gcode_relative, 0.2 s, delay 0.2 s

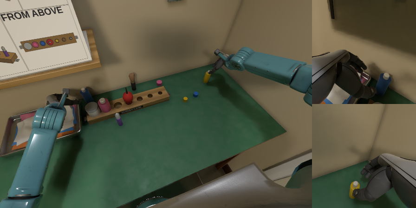R 611 -523 859, 38 27 -88, 58 -82 0, 43, tips 15 18 124, 21 76 125, 4 76 125. L 635 179 876, 59 -45 -67, -61 -80 0, 52, tips 15 -13 124, 21 -80 126, 4 -80 125. Base. Head -20 53. Camera 135 -26 1365, 57 -21 -80, -34 -94 0

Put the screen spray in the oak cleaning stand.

T1 G91 G1 X0.0 Y0.0 Z0.0 A0.0 B0.0 C0.0 S43.4
T2 G91 G1 X12.5 Y-8.1 Z-3.4 A0.0 B0.0 C0.4 S50.3
